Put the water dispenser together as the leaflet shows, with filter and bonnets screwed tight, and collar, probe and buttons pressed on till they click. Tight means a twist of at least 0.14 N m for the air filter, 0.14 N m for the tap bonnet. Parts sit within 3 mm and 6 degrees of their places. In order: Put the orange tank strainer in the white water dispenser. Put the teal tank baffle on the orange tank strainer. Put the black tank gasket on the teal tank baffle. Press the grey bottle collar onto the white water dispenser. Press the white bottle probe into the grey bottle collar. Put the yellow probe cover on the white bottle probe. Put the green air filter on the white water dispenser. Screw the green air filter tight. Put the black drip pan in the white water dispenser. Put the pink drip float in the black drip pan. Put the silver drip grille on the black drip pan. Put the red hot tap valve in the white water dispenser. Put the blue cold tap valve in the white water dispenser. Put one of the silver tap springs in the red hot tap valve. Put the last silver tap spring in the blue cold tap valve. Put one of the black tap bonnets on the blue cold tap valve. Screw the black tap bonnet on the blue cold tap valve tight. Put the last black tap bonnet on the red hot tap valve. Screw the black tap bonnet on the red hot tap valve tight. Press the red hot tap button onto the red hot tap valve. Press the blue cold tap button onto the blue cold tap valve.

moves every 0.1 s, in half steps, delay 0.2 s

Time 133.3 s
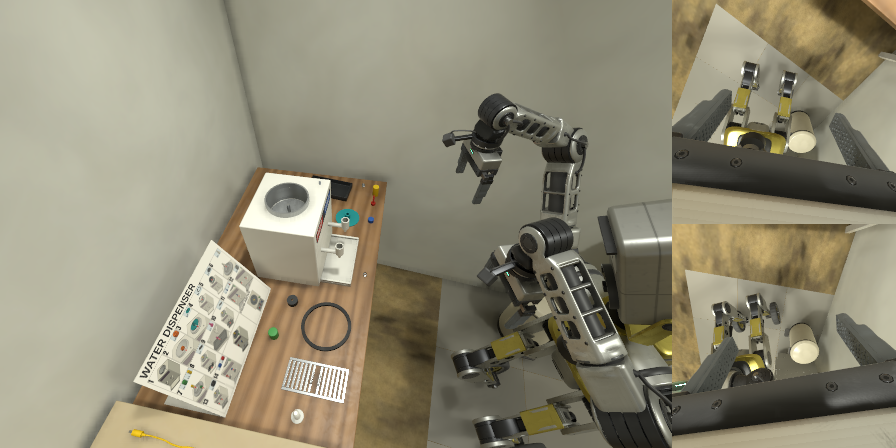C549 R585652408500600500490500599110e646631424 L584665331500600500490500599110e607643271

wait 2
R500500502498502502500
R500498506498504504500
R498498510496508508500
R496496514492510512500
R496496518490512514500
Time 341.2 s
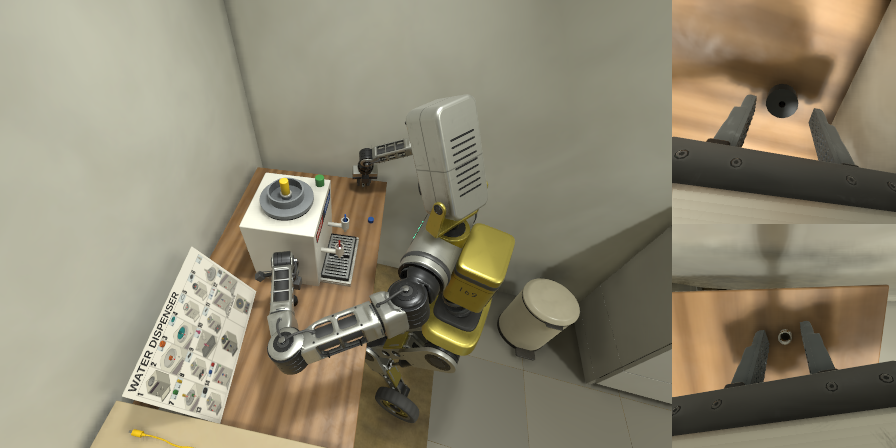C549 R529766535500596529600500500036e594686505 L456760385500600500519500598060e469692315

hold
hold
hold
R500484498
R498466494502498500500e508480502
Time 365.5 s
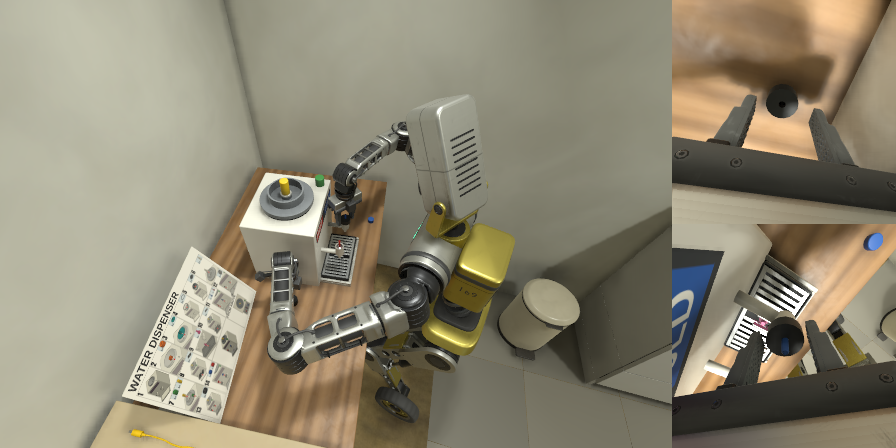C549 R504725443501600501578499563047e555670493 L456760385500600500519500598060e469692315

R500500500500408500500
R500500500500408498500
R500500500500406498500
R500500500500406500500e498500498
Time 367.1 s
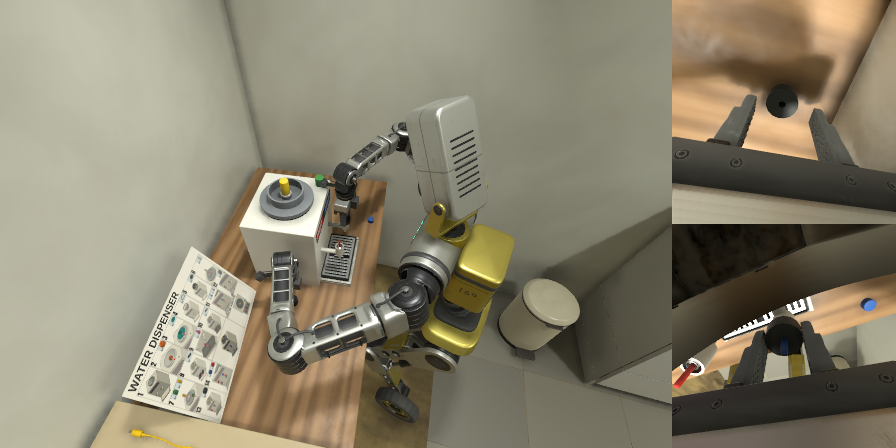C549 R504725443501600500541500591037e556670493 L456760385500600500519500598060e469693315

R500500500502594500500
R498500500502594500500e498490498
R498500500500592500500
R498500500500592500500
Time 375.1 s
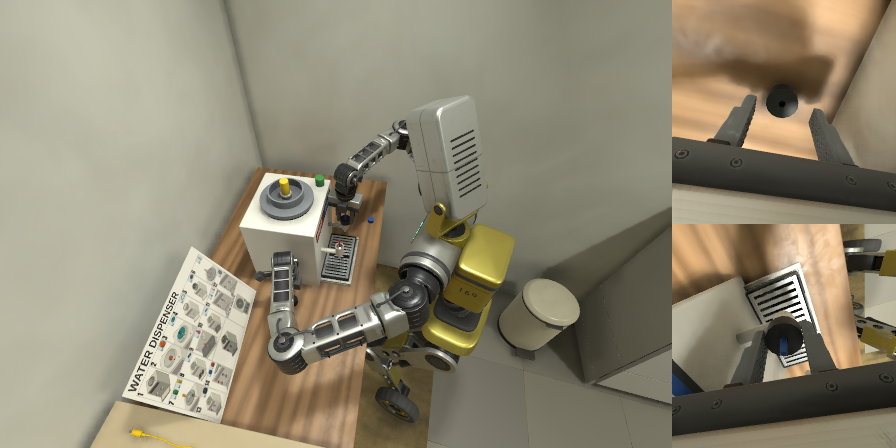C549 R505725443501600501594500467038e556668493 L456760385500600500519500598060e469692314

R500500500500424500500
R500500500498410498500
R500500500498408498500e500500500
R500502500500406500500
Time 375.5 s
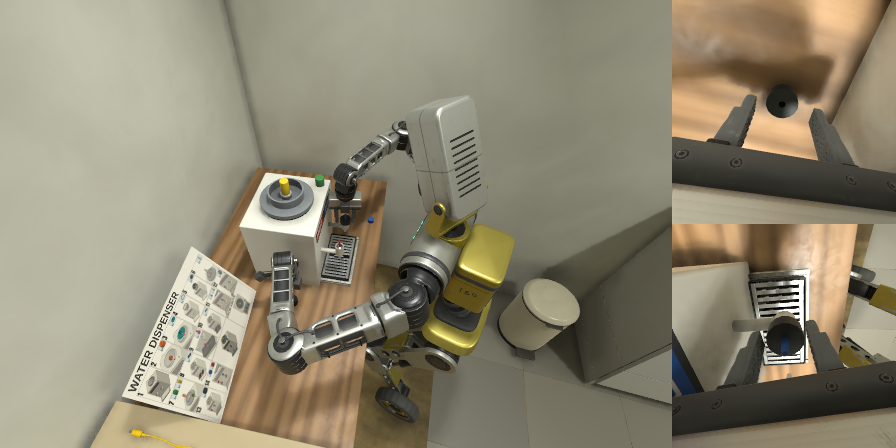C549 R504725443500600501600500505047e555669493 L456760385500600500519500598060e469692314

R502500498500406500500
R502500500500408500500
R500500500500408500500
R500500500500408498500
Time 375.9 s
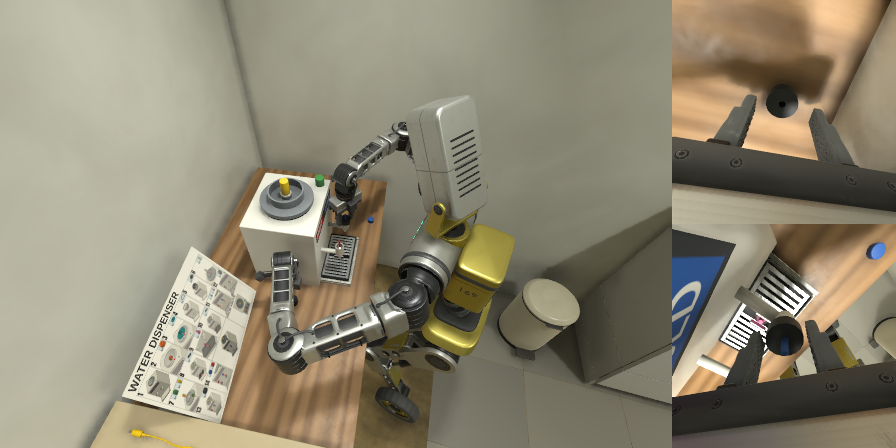C549 R504725442501600500572499569047e555670493 L456760385500600500519500598060e469692315

R500500500500408498500
R500500500498406500500e500502500
R500500500498406500500
R500500500500408500500
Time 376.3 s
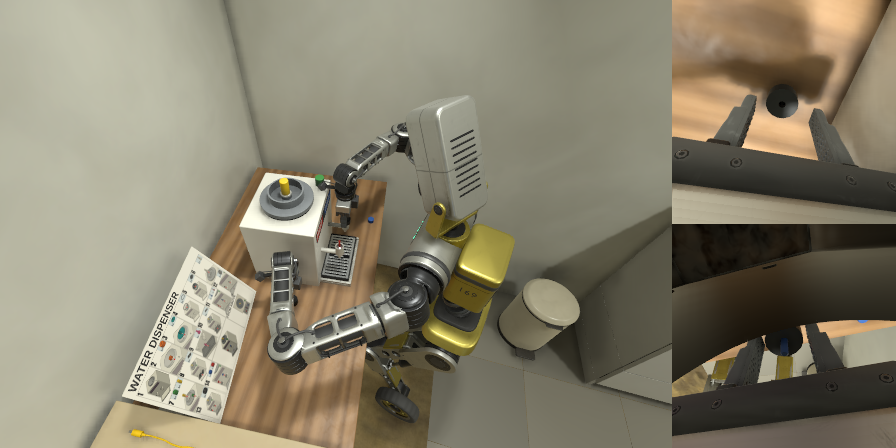C549 R504725443501600501510499600047e555672493 L456760385500600500519500598060e469692315

R500500500500414500482
R500500500500446500500
R500500500500488500500
R498500502500538500500
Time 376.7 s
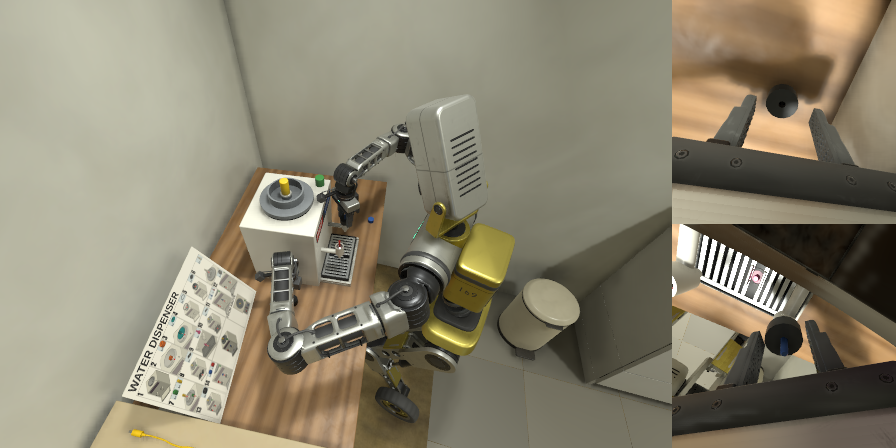C549 R504725442500600500447500585038e555673493 L456760385500600500519500598060e469692315

R500500502500576500500
R500500502502592500500e500486498
R500500502502594500500
R500500502500594500500
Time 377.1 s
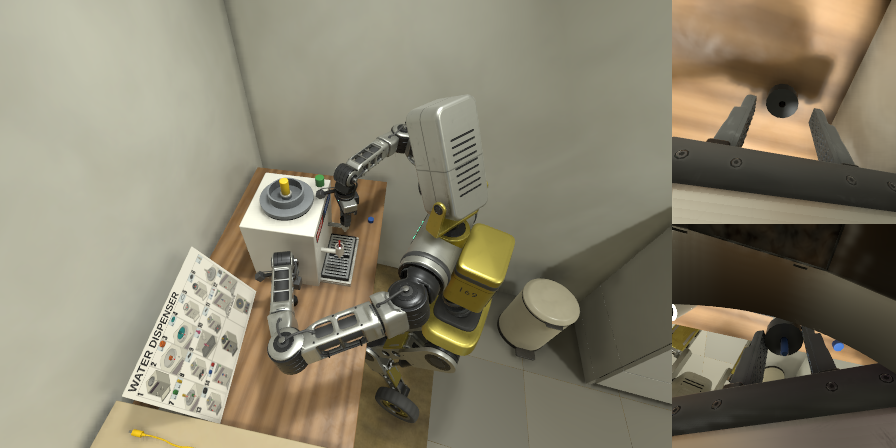C549 R504725442500600500479500598038e555673493 L456760385500600500519500598060e469692315

R500500500502594500500
R500500500502594500500
R500500500502592500500
R500500500502592500500
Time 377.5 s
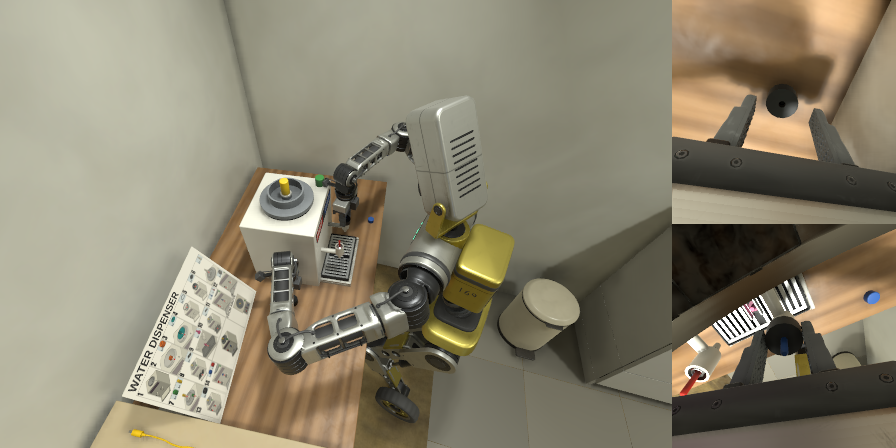C549 R504725443501600500549500587038e555671493 L456760385500600500519500598060e469693314

R500500500502594500500
R498500500502594500500e498490498
R498500500502594500500
R498500500502594500500
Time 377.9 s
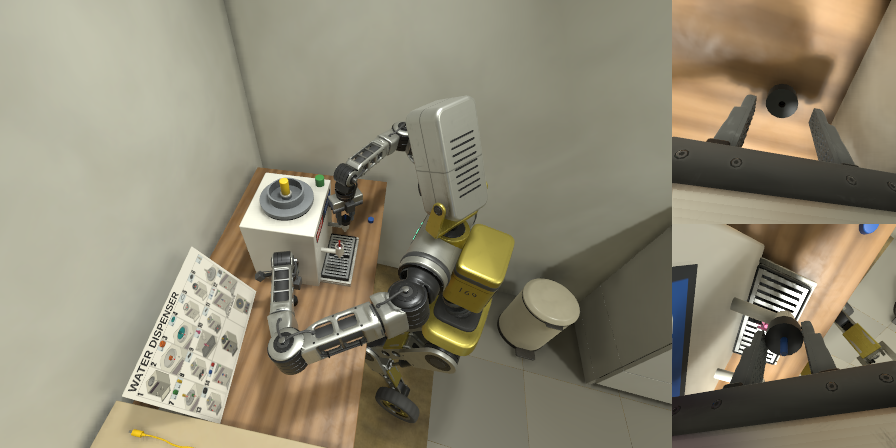C549 R504726443501600500594499534038e556670493 L456760385500600500519500598060e469693314

R498500500500586500515
R498500500500552500509
R500500500500510500500
R502500500500462500500
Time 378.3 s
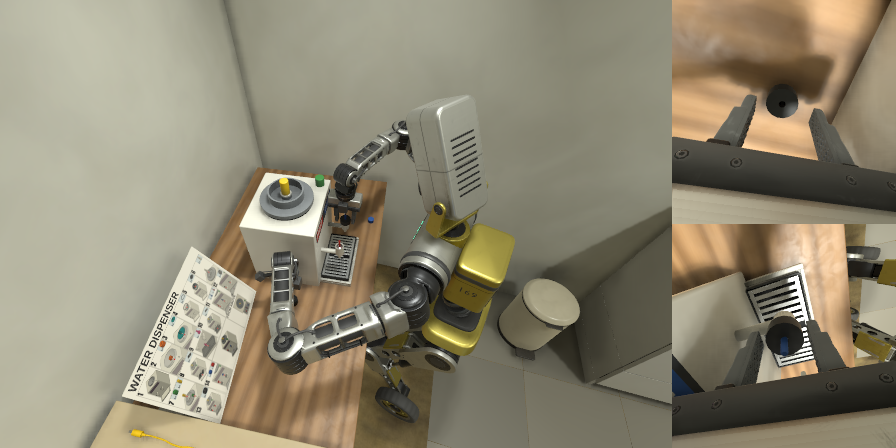C549 R504726443501600500595500470052e556669493 L456760385500600500519500598060e469692315

R500500500500424500500e500500500
R500500500500408500500
R500500500500408500500
R500500500500408498500
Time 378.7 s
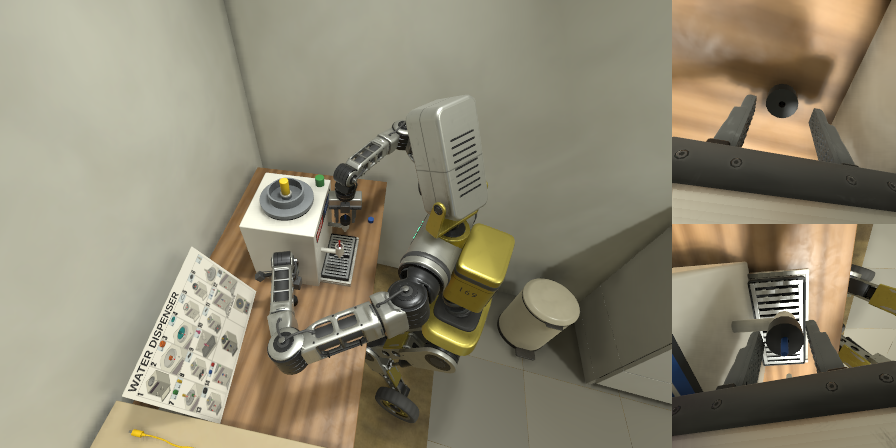C549 R504726443500600501600500505047e556669493 L456760385500600500519500598060e469692315

R500500500500406498500
R500502500498406500500
R500500500498408500500e500502500
R500500500500408500500
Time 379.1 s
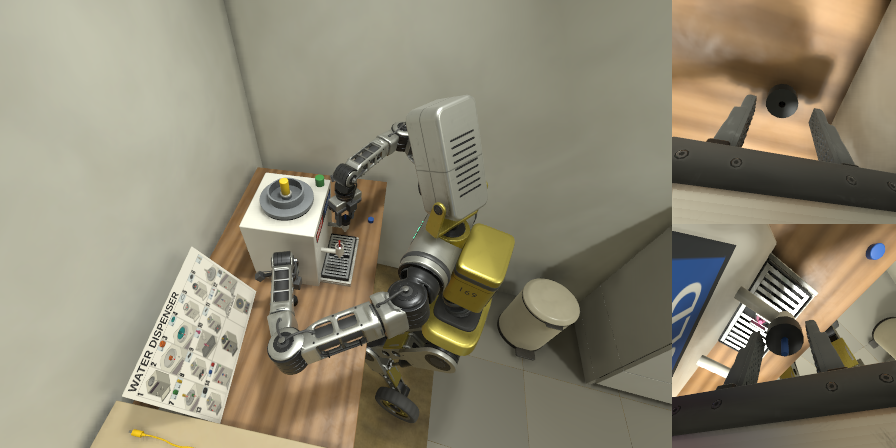C549 R504726443501600501572499569047e555671493 L456760385500600500519500598060e469692315

R500500500500408500500
R500500500500408498500
R500500500500408500500
R500500500500406500500
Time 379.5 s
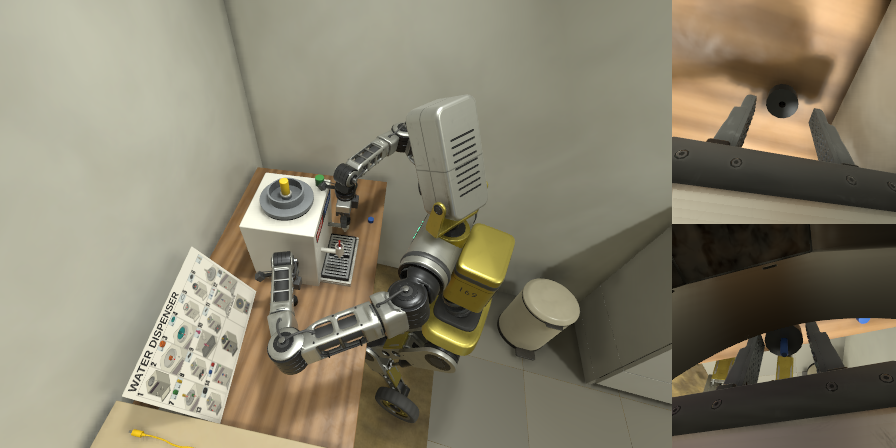C549 R504726443501600500510500600047e555672493 L456760385500600500519500598060e469692315

R500500500500412500481e498498498
R500500500500448500500
R500500502500490500500
R500500502500536500500
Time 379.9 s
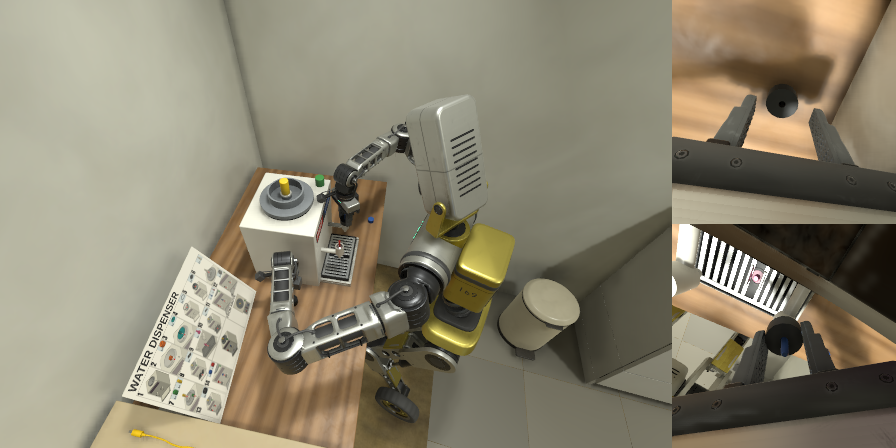C549 R504726442500600500447500585037e555672493 L456760385500600500519500598060e469692315

R500500502500576500500
R500500502502592500500
R500500502502594500500
R500500502500592500500
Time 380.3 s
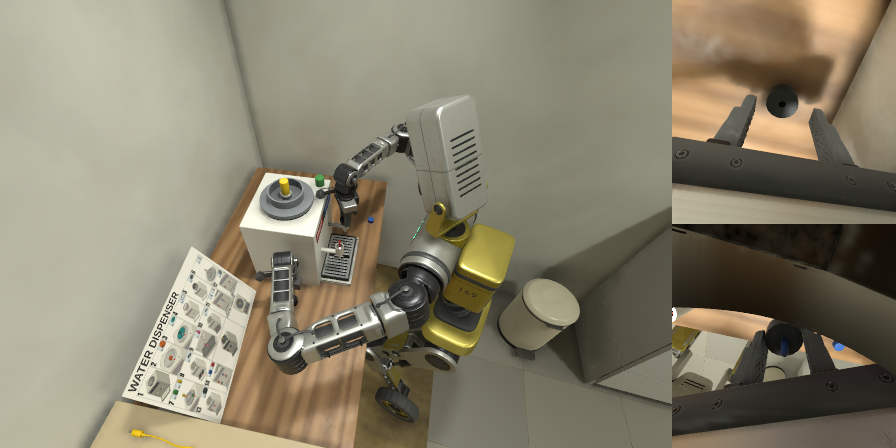C549 R504726442501600500480500598037e555672493 L456760385500600500519500598060e469692315

R500500500502592500500e498492498
R500500500502594500500
R500500500502594500500
R500500500502594500500e500488498
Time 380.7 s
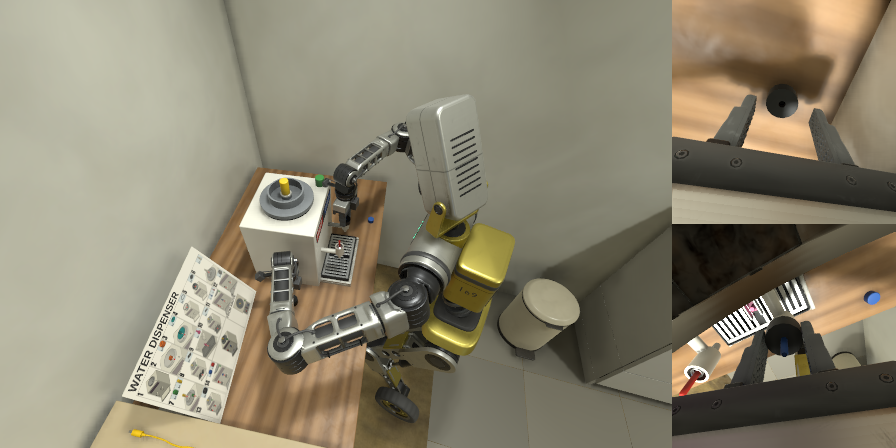C549 R504726443501600500549500587037e555671493 L456759385500600500519500598060e469692315

R500500500502592500500
R498500500502592500500
R498500500502594500500
R498500500502594500500
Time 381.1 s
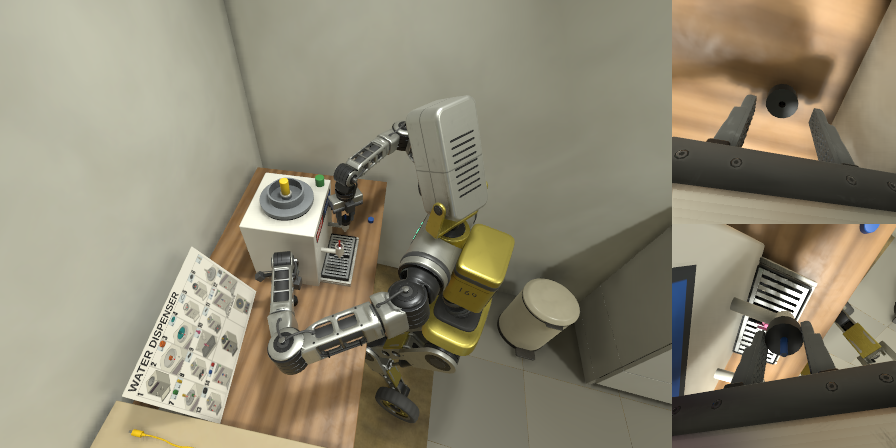C549 R504726443500600500594500534037e556670493 L456760385500600500519500598060e469693315

R498500500502586500500
R498500500502554500500
hold
hold
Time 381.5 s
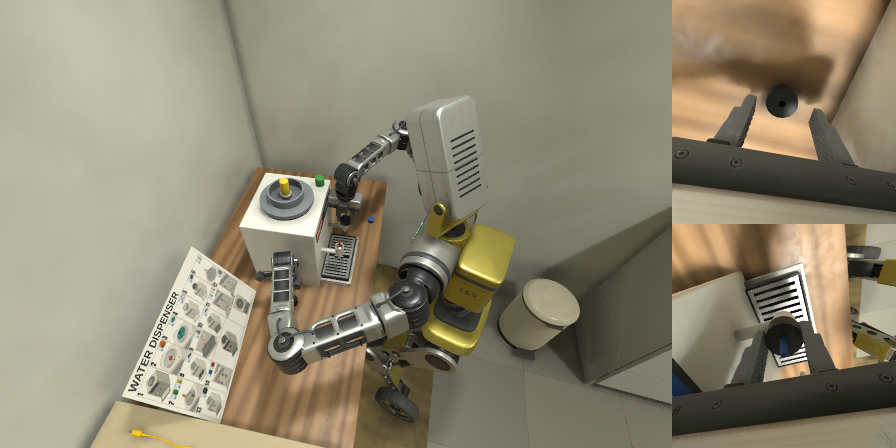C549 R505726443500600500595500470037e556669493 L456759385500600500519500598060e469692315

hold
R498500500500500500514
R498500500500494500510
R500500500500468498500
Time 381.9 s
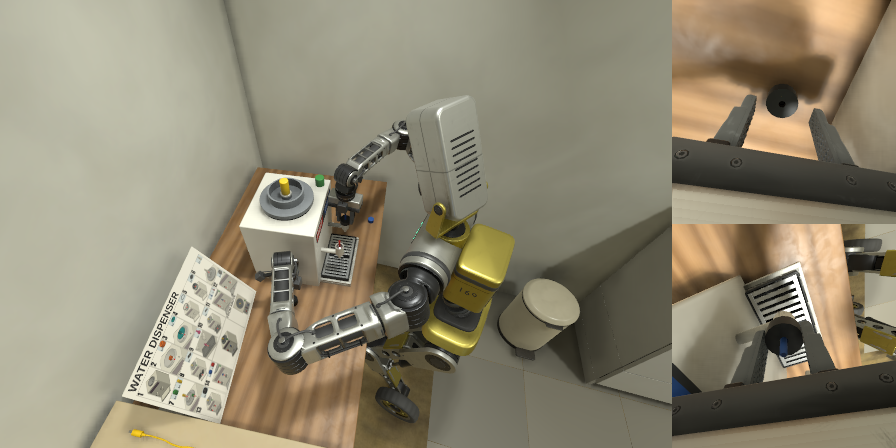C549 R504726443500600500594500467041e556669493 L456760385500600500519500598060e469692314

R500500500500440498500
R500500500500428500500e498496498
R500500500500426500500
R500500500500426500500
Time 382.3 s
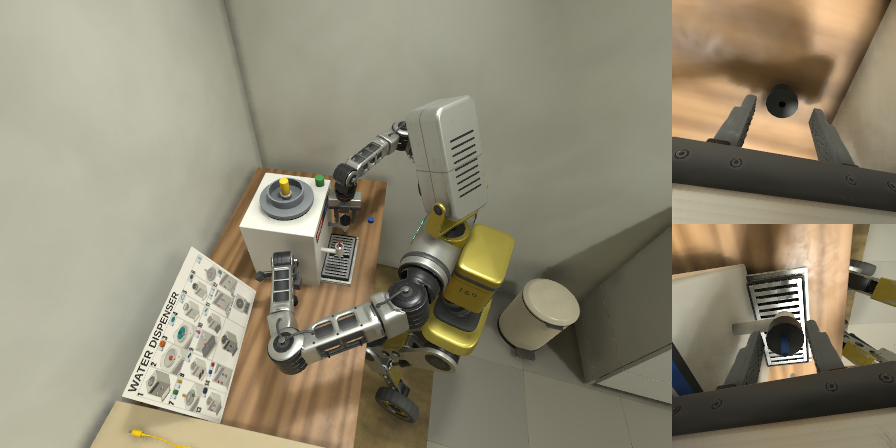C549 R504726443501600500600499497047e555670493 L456760385500600500519500598060e469692314

R500500500500432500481
R500500500500458500500
R500500500500492500500
R500500500500530500500
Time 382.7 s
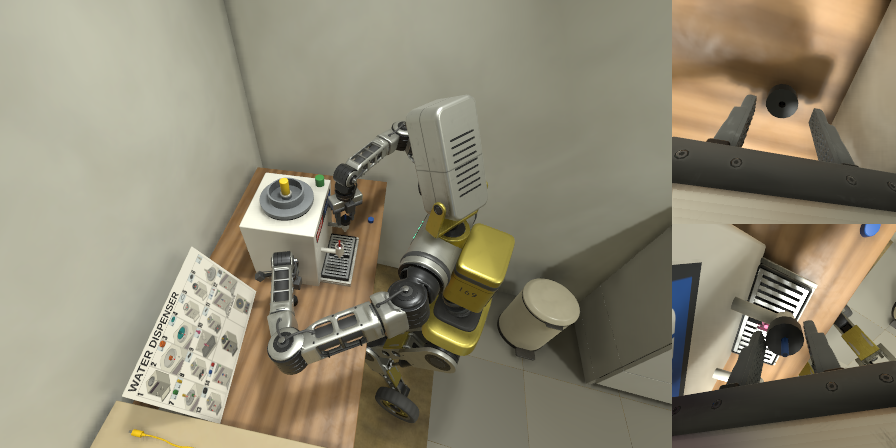C549 R504726443501600501588499547038e555670493 L456760385500600500519500598060e469692315

R500500500500560500500
R500500500500574500500
R498500500500576500500
R498502500502576500500
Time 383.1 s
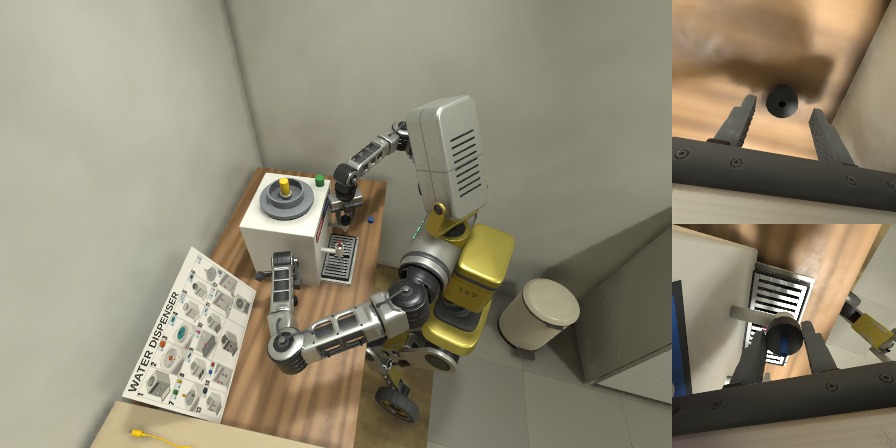C549 R504726443501600500598499522038e556670493 L456760385500600500519500598060e469692315

R498502500502574500500
R498500500500548500500
Re500490498
R498500500
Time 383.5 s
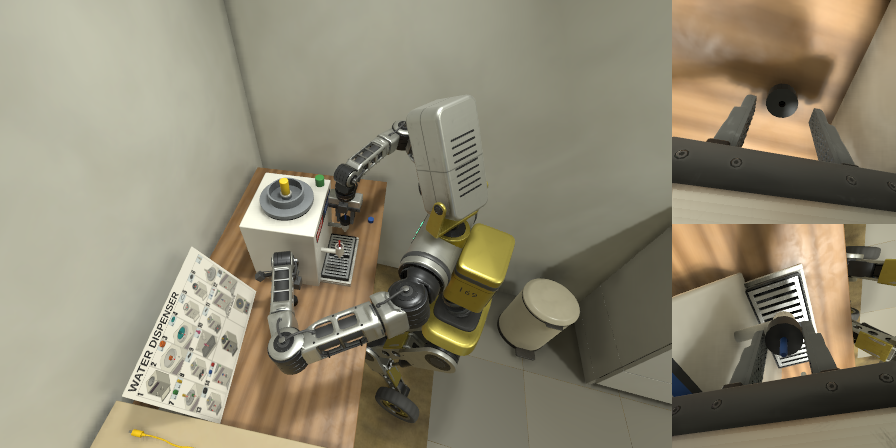C549 R505726443501600501595500470038e556669493 L456760385500600500519500598060e469692315

hold
R498500500500500500515
R498500500500500500509
hold
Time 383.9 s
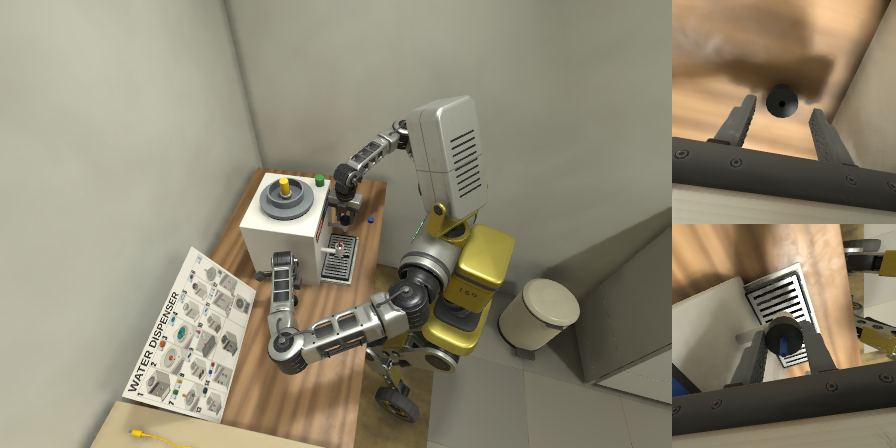C549 R505726443501600500594499467038e556668493 L456760385500600500519500598060e469692315

hold
hold
hold
R500480500 L502516498
R500464500 L502532498
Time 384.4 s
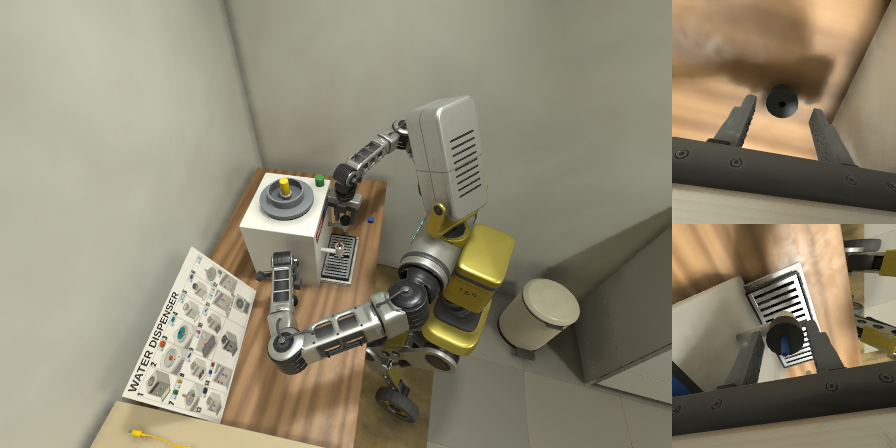C549 R504726443501600500594499467047e556668493 L456760385500600500519500598060e469692314

R500472500 L502534498
L500526500
L500514502
hold
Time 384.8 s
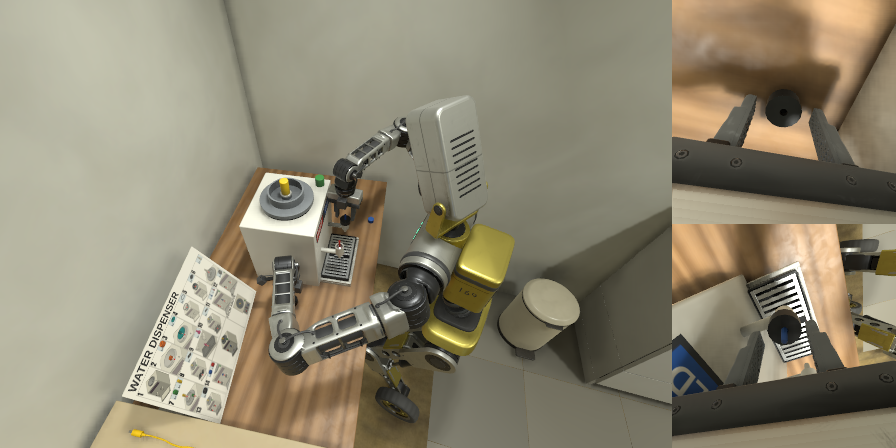C549 R504721443501600500594499467047e556666492 L456765384500600500519500598060e469695315

hold
L500500498500500500460
L500500498500500500460
L500500500500500500460
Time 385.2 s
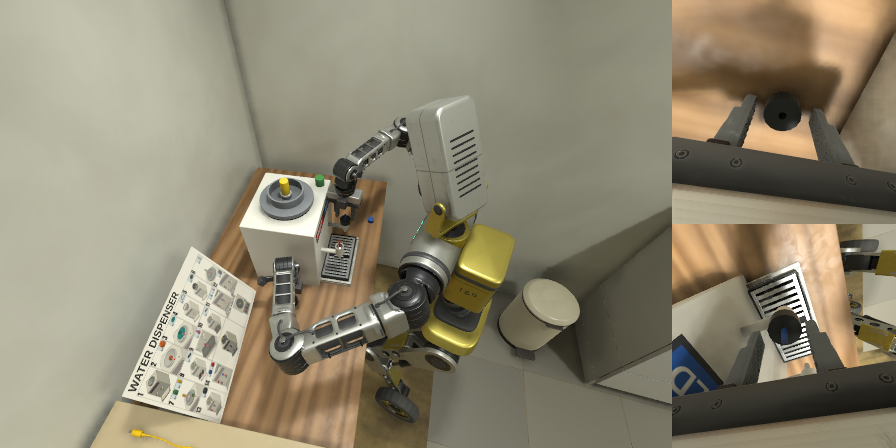C549 R504721443501600500594499467047e556666492 L456767384500600500519500598060e469695315

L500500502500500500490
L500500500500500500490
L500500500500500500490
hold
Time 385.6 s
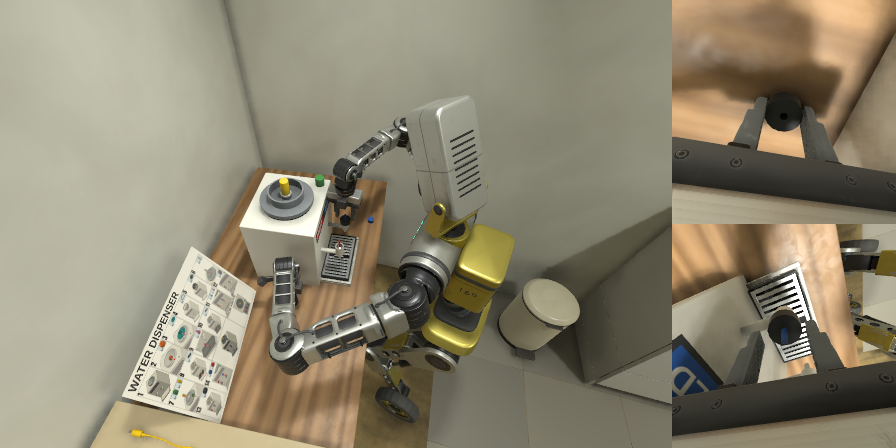C549 R504721443501600500594499467047e556666492 L456767384500600500519500598038e469695315

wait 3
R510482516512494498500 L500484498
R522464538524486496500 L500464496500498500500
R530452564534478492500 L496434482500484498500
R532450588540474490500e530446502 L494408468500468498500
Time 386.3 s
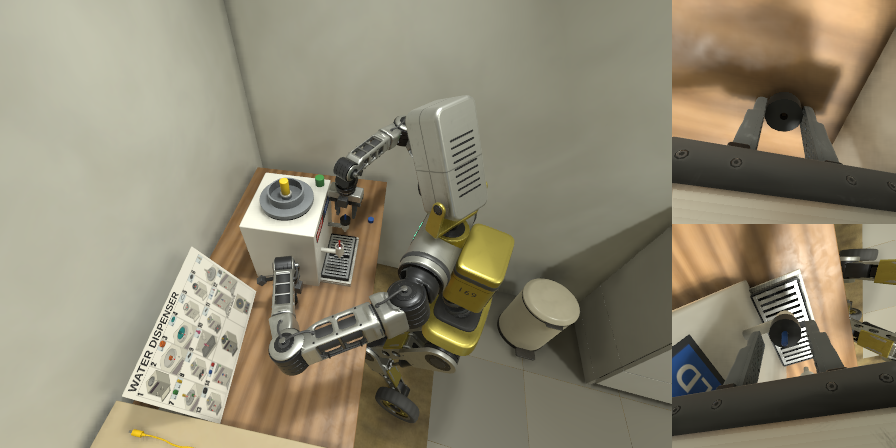C549 R506718445502600507595500470047e556664492 L456764384500600500519500598038e469695315

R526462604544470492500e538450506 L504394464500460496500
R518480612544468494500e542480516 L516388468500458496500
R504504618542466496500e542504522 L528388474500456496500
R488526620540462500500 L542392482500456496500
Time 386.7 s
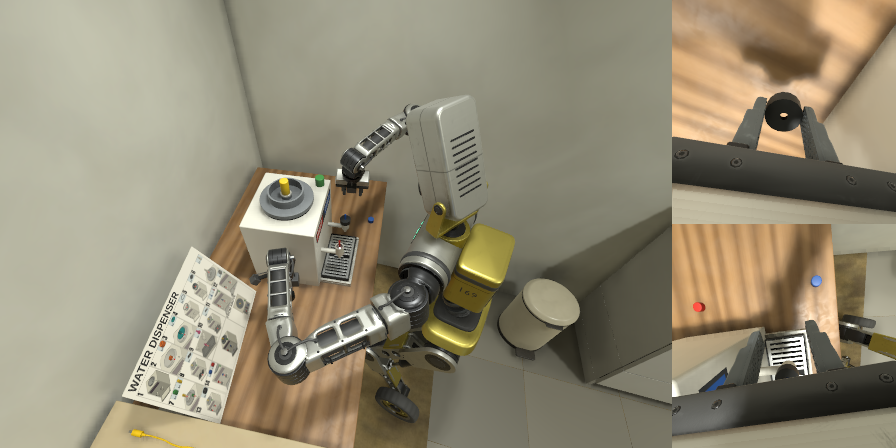C549 R512709465502593537600501491047e562654493 L457744378501600501495499600039e470687308

R470544610534458504500 L554396492500454496500
R456558596528456506500 L564402504498454496500
R440568580522456506500 L576410516498452498500
R428576564516454506500 L584420530500452500500e484458540
